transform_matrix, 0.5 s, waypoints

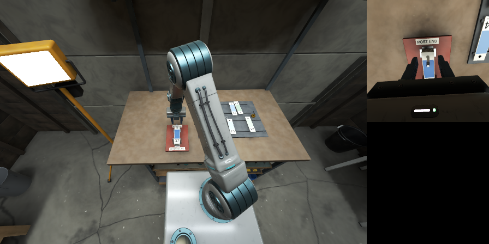R 504 177 102, 0 0 -100, 2 -100 0, 45. Base. Camera -3 149 795, 59 -2 -81, -3 -100 0
matrix: 1.000 0.019 -0.004 0.504 0.019 -1.000 0.001 0.177 -0.004 -0.001 -1.000 0.102; gripper: 0.045
base: 0.000 0.000 0.000

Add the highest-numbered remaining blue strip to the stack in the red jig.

matrix: 0.768 0.641 -0.004 0.500 0.641 -0.768 -0.002 0.137 -0.004 -0.001 -1.000 0.121
